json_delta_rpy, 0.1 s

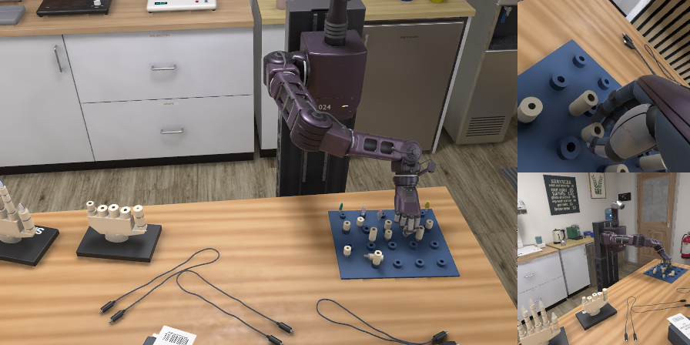R 489 134 902, 0 0 -100, 100 -6 0, 13, tips 13 27 104, 20 52 105, 5 52 105, -9 34 55, -18 33 50. Base. Camera 1408 -350 1877, -77 7 -63, 9 100 0

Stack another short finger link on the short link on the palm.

{"arm": {"position": {"x": -0.2, "y": -0.1, "z": -0.3}, "grip": 0.00, "thumb": {"thumb_x": 0.8, "thumb_y": 6.7, "thumb_z": -2.0}, "index": {"index_x": 0.1, "index_y": -3.4, "index_z": -0.8}, "middle": {"middle_x": -1.0, "middle_y": -3.2, "middle_z": -1.2}, "little": {"little_x": 1.0, "little_y": 0.0, "little_z": 0.0}}}
